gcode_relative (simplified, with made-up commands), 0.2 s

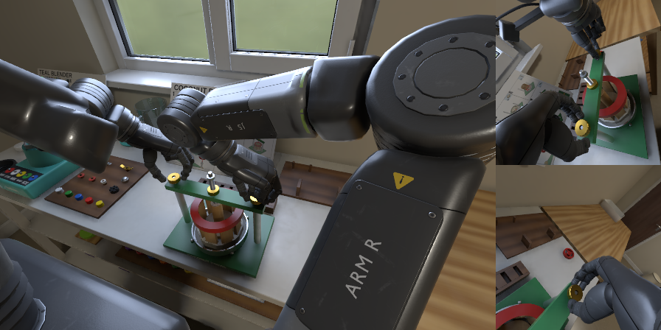R 424 -110 928, 0 0 -100, 32 -95 0, 22, tips 15 29 124, 24 65 125, 6 65 125, -10 41 57, -22 41 52. L 422 100 929, 0 0 -100, -60 80 0, 34, tips 14 -23 124, 24 -71 125, 7 -71 125, -10 -41 65, -22 -39 59. Base. Camera 113 -221 1288, 71 29 -64, 35 -94 -4

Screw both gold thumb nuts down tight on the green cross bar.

T1 G91 G1 X0.1 Y-0.3 Z-0.3 A-0.2 B-0.3 C-15.8 S6.8
T2 G91 G1 X0.3 Y0.0 Z-0.1 A0.0 B-0.3 C15.9 S33.7
